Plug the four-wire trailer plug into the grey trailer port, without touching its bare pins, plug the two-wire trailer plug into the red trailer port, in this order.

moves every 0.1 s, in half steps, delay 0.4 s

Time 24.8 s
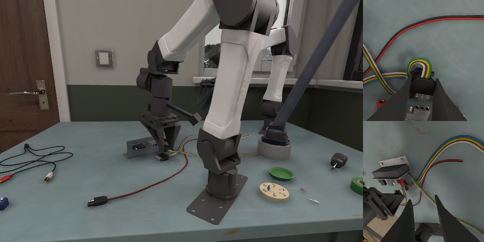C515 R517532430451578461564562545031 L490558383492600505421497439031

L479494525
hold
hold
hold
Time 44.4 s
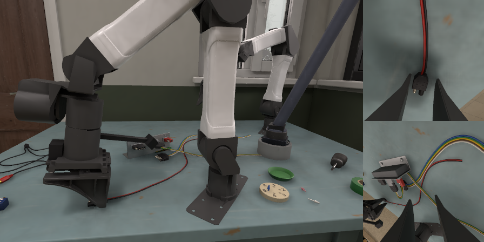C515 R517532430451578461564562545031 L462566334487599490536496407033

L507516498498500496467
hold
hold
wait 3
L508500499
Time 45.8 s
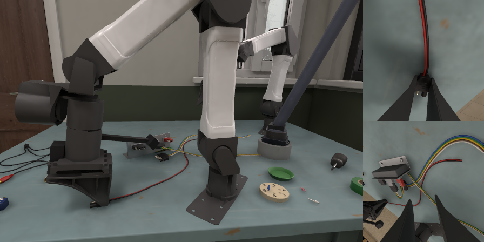C515 R517532430451578461564562545031 L464565334490599490535494407018

L577460587505564494500
L589474601505570494500
L600484607504576491500
L600486607503576492500
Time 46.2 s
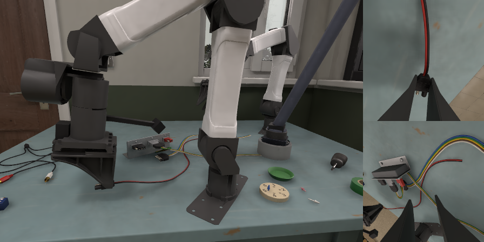C515 R517532430451578461564562545031 L466556337488599491526495404018

L594486605502574494500
L589486605501572496500
L581484610500572497500
L571486612498570499500
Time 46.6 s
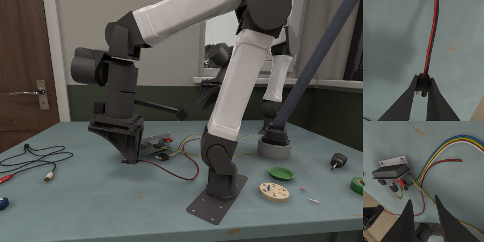C515 R517532430451578461564562545031 L476551353486599497491496400018

L564488619503568502500
L550494624508564506500
L540512607510554507500
L530532584509544504500
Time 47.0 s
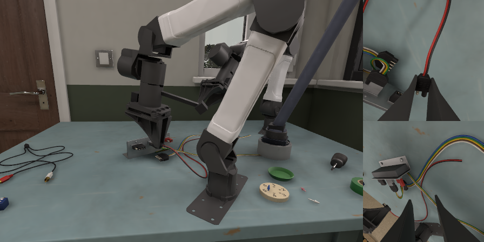C515 R517532430451578461564562545031 L490549372487599505446497416018

L516546556505528504500
L505556531502516501500
L500556510498508499500
L496546502497502498500
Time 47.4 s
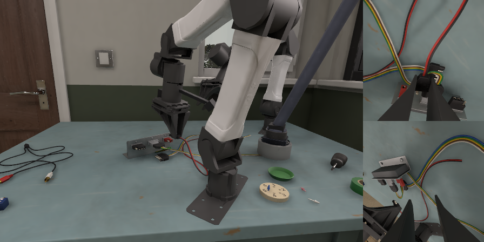C515 R517532430451578461564562545031 L498549388489599511422498438018

L491524508
L488508516502500501500
L488500516
hold
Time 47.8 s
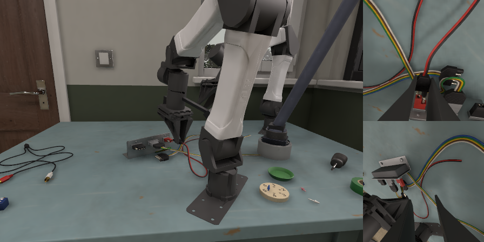C515 R517532430451578461564562545031 L499556391490599511418498442018

hold
L488496513
L486496512503502502500
L479498515504502505500
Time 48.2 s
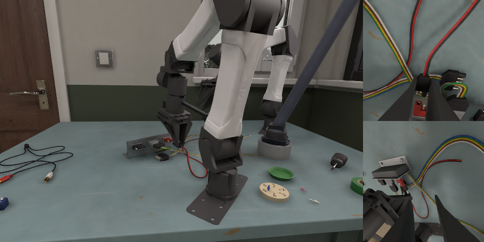C515 R517532430451578461564562545031 L499558391490599510418498442018

L473496517
L470494520
L472494521504500505500
L477494521
L484494518
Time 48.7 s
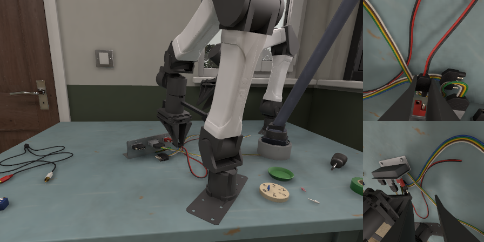C515 R517532430451578461564562545031 L498558391490599510418498442018

hold
hold
hold
L486496515504500505500
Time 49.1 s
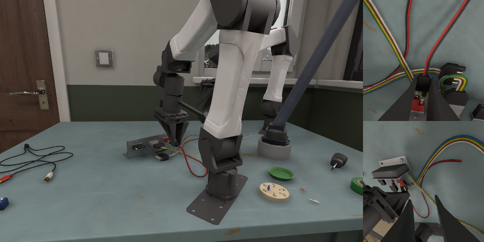C515 R517532430451578461564562545031 L496558393489599511418497442018

L483496520506500505500
hold
L485496516
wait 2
L477494531513500510500
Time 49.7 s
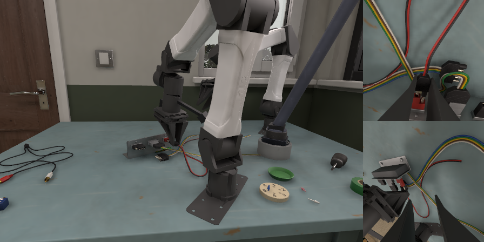C515 R517532430451578461564562545031 L495558394489599511418497442018

L464488555524500518500
L434474596541498528500
L405452639561498542500
L379422680581498555500
L357394713596494566500
L351386718603484566500
L346382717604472565500
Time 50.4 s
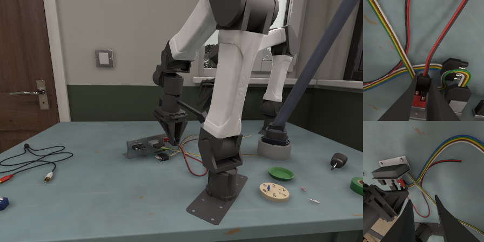C515 R517532430451578461564562545031 L495557395488598513419497442018

L345380716606462561500
L343380715605462563500
L349380717600494569500
L357380720593530576500
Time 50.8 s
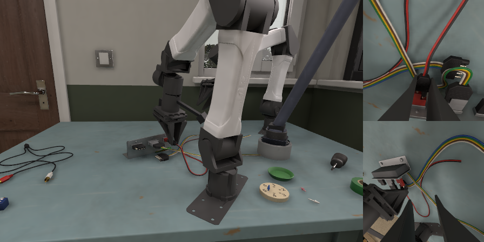C515 R517532430451578461564562545031 L494557396486598514419497441018

L361380721590548579500
L363380722590548579500
L356380717598510570500
L350380713602474563500
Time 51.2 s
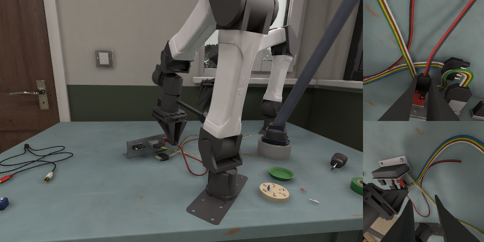C515 R517532430451578461564562545031 L494557396485598514423498436018

L346380712608456560500
L344378711608454560500
L353380715600488567500
L362380716594528575500
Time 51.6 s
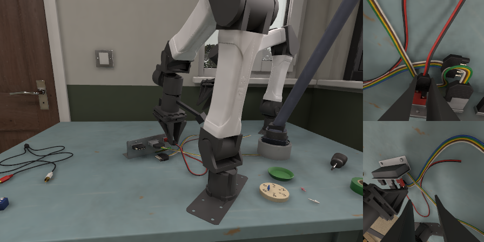C515 R517532430451578461564562545031 L494557396486598515417497444018

L365380719589546578500
L368380718589548578500
L362380714596510569500
L354380708601474562500
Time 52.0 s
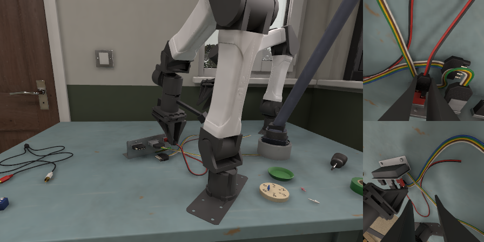C515 R517532430451578461564562545031 L493557396485598515422498437018

L349380707606458559500
L349378707606454559500
L357378710600490567500
L364378713592528573500
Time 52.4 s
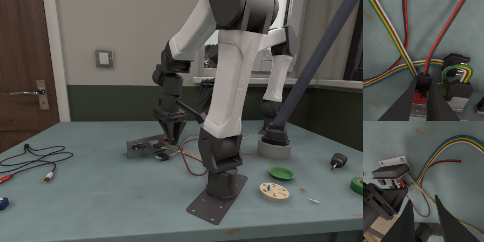C515 R517532430451578461564562545031 L493557397486598516418497443018

L368380716588546575500
L369380717588546575500
L364380710594512567500
L356380704601476562500
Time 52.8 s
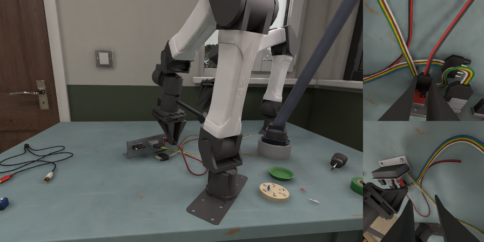C515 R517532430451578461564562545031 L493557397484598515423498437018

L352380704603458559500
L350380705604456557500
L358380708598494565500
L366380712591530572500
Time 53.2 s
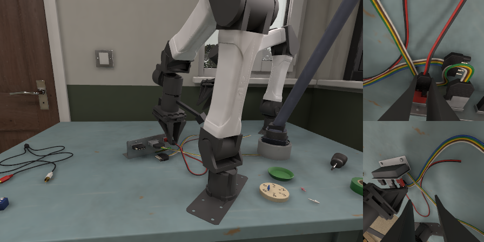C515 R517532430451578461564562545031 L493557397485598516418497443018

L364380710591526572500
L368384701590512567500
L394412663575500550500
L427446615554498535500
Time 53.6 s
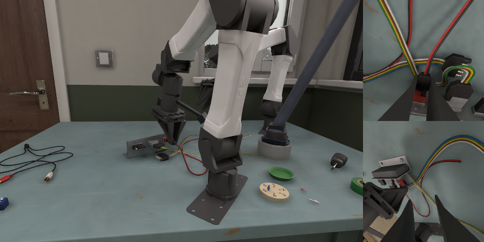C515 R517532430451578461564562545031 L493557397484597516422498438018

L466470559528500516500
L502490504504500501500
L530498463487500488500
L551504431471502479500
L555504426469500477500
L553504425469500477500
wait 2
L529500464486500489515
L510498493497500498500
L507498500500500500500
hold
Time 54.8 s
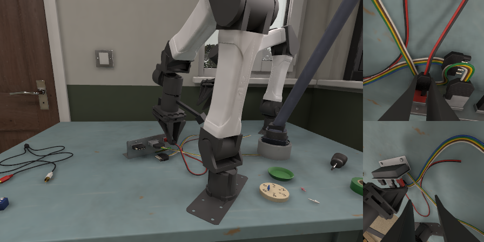C515 R517532430451578461564562545031 L494558396486598514419497442018

hold
hold
L498498509
hold
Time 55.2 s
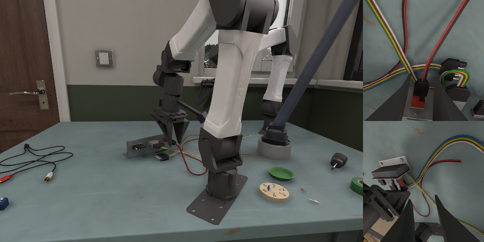C515 R517532430451578461564562545031 L495558394488599512418497442033

L501496506
L502488501502500501500
L506480495500500500500
L512468487497500498500
L518454479494500495500
L521432471492498497500
L525414463492498497500
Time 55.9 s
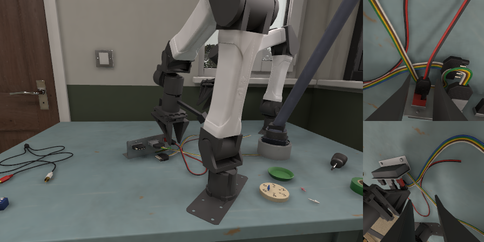C515 R517532430451578461564562545031 L495557395487598513418497442033

L529402457496498499500
L530396453497498500500
L527408457500498503500
L521424465502498504500
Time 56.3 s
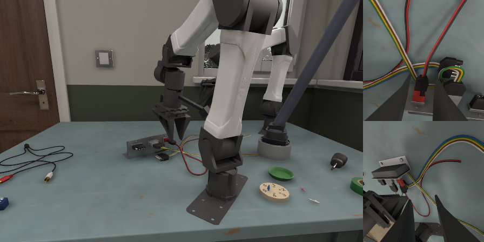C515 R517532430451578461564562545031 L496552393488599511418497442033

L510448480504498505500
L502466491505498506500
hold
L496486502
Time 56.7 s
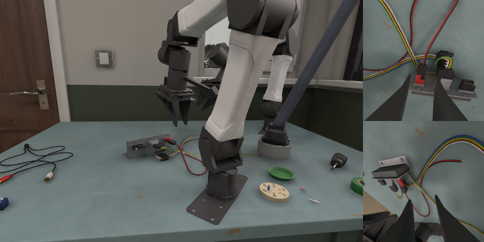C515 R517532430451578461564562545031 L500537388487598513418497442033

hold
hold
hold
hold
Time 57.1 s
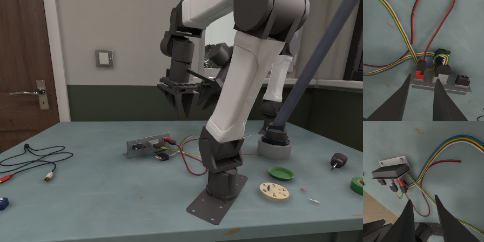C515 R517532430451578461564562545031 L500535387486598515419497442033

hold
hold
hold
hold
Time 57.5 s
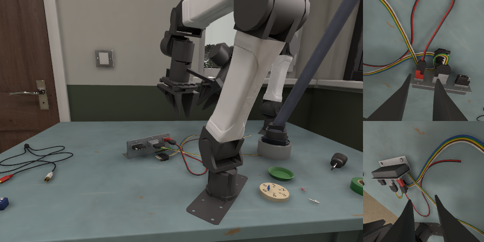C515 R517532430451578461564562545031 L500535387486598515419497442033

hold
hold
hold
hold
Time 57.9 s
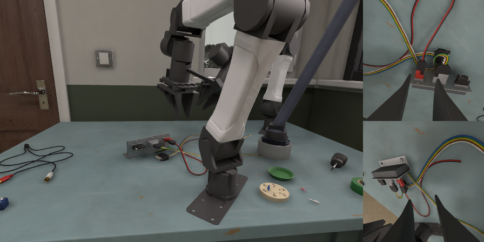C515 R517532430451578461564562545031 L500535387486598515419497442033

done
